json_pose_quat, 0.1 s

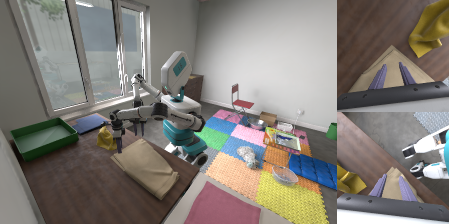R 351 -90 832, 0 0 -100, -84 54 0, 45. L 524 29 833, 0 0 -100, -28 -96 0, 45. Base. Camera 613 864 1478, -44 -80 -41, -88 47 3
{"right": {"position": [0.351, -0.090, 0.832], "rotation": [0.001, 0.477, -0.879, -0.001], "gripper": 0.045}, "left": {"position": [0.524, 0.029, 0.833], "rotation": [0.000, -0.990, 0.142, -0.002], "gripper": 0.045}, "base": [0.000, 0.000, 0.000]}

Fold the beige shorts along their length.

{"right": {"position": [0.352, -0.084, 0.827], "rotation": [0.001, 0.419, -0.908, -0.002]}, "left": {"position": [0.527, 0.025, 0.828], "rotation": [0.000, -0.998, 0.062, -0.002]}}
